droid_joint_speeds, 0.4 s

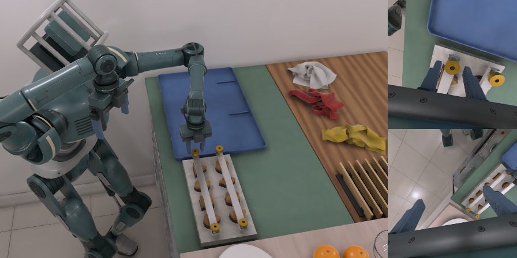R joints 156 32 -111 95 -35 103 -121, 325 -136 443, 0 0 -100, 0 100 0, 110. L joints 91 46 -94 110 -90 87 -163, 429 178 99, 0 0 -100, 73 69 0, 41. Torso joints 385. Base. Camera 940 -816 1239, -34 65 -68, 88 47 0

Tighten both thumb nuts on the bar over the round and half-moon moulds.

[0.00, 0.00, 0.00, 0.00, 0.00, 0.00, 0.00, 0.00, 0.11, 0.00, 0.09, -0.01, 0.13, 0.13, -0.02, 0.63, 0.000, 0.000, 0.000, 0.000]
